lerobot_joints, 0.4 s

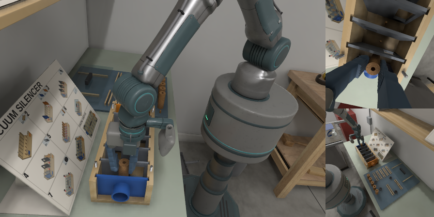R joints -47 46 96 0 37 -52, 429 426 114, 0 0 -100, -99 -15 0, 29. Torso joints 320. Base. Camera 353 820 621, 2 -81 -58, -98 -12 14
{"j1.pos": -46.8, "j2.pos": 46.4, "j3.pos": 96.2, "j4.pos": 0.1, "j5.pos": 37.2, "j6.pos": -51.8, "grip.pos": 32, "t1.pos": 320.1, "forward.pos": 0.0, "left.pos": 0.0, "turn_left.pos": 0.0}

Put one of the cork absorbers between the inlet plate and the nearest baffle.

{"j1.pos": -46.9, "j2.pos": 49.8, "j3.pos": 95.9, "j4.pos": 0.1, "j5.pos": 34.1, "j6.pos": -51.7, "grip.pos": 0, "t1.pos": 320.1, "forward.pos": 0.1, "left.pos": 0.1, "turn_left.pos": 0.0}
